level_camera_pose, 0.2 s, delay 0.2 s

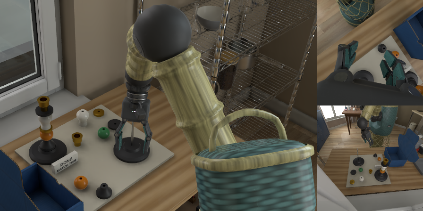R -9 993 1106, -3 93 -36, -99 1 10, 72. Camera 1191, 4 60 80, 100 -7 0
R498748526497593464401501510072

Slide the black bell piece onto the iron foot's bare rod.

R490758523462583460428500569072
